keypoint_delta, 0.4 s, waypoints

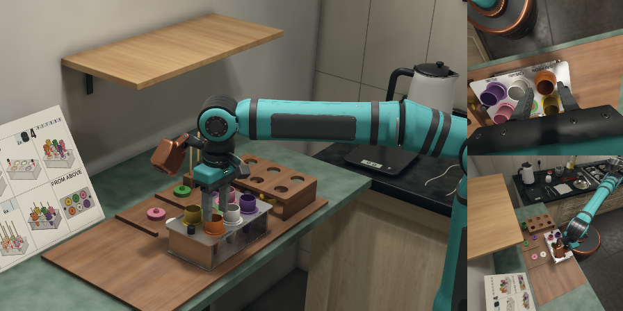R -4 860 1499, -1 100 0, -61 0 -80, 47. Camera 1885, 2 43 90, 100 -4 0

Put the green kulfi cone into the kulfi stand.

R509459545503500505497501498
